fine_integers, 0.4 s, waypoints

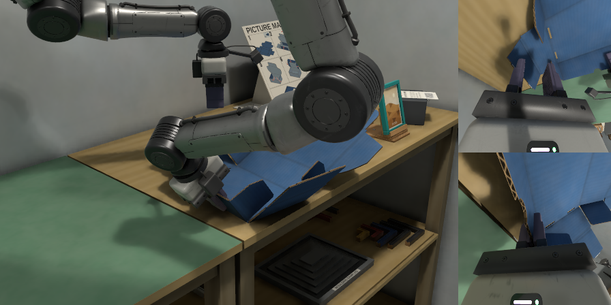R 239 -159 32, 46 -34 -82, 66 -49 57, 3. L 482 -78 161, 0 -1 -100, -95 -31 1, 34. Base. Camera -616 -434 488, 89 26 -37, 28 -96 -2
23888,-15865,3215,22953,11594,3628,271,48182,-7790,16079,25400,-18337,41,3396,0,0,0

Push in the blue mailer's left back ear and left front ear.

24673,-16486,3562,25603,12908,2006,25,48050,-9850,16344,22386,-21934,10,7396,16,-10,-1
